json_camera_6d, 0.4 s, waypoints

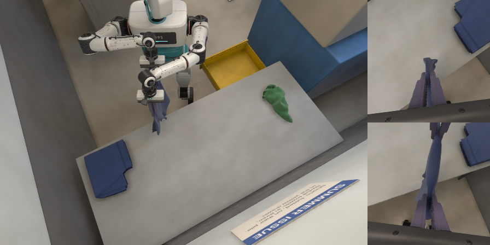R -160 -227 1178, 3 66 75, -100 1 2, 11. L -158 -49 1118, 2 56 83, -100 1 2, 9. Base. Camera 2154, -2 -33 -94
{"right": {"position": [-0.160, -0.227, 1.178], "rotation": [-0.006, 0.752, -0.659, -1.000, 0.012, 0.023], "gripper": 0.011}, "left": {"position": [-0.158, -0.049, 1.118], "rotation": [-0.001, 0.828, -0.561, -1.000, 0.011, 0.019], "gripper": 0.009}, "base": [0.000, 0.000, 0.000]}

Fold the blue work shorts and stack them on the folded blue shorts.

{"right": {"position": [-0.148, -0.228, 1.177], "rotation": [0.023, 0.751, -0.660, -0.999, 0.040, 0.011], "gripper": 0.006}, "left": {"position": [-0.141, -0.049, 1.118], "rotation": [0.031, 0.827, -0.562, -0.999, 0.042, 0.007], "gripper": 0.006}, "base": [0.000, 0.000, -0.037]}
